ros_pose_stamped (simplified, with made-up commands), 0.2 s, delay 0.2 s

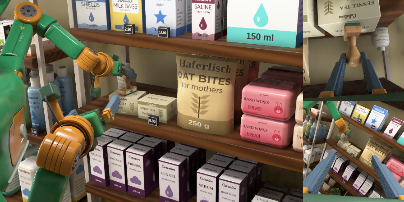R 309 -76 223, 16 98 -7, 94 -13 33, 80. L 375 472 120, 47 76 -45, -85 53 1, 30. Camera 381 -883 533, 5 94 -35, 100 -6 -4
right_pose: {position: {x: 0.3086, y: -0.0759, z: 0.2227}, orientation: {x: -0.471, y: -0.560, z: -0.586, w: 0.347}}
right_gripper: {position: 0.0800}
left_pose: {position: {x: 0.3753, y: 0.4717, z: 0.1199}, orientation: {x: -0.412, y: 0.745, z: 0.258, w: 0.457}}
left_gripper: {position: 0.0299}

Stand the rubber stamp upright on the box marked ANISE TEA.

right_pose: {position: {x: 0.3086, y: -0.0754, z: 0.2227}, orientation: {x: -0.471, y: -0.560, z: -0.587, w: 0.347}}
left_pose: {position: {x: 0.3811, y: 0.4680, z: 0.1315}, orientation: {x: -0.412, y: 0.746, z: 0.257, w: 0.456}}
left_gripper: {position: 0.0005}
